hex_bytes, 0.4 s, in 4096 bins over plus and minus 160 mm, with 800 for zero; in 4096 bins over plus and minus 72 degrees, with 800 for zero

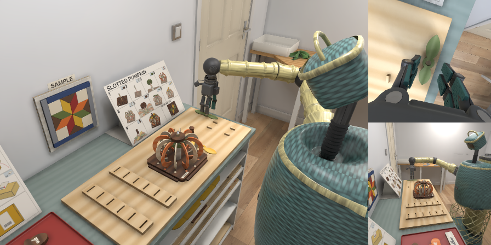R 141 739 1289, -2 100 -1, 59 1 81, 52. Camera 803, 1 54 84, 100 -2 0

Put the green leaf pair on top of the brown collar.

80E8218127FA7FD7EF8A3
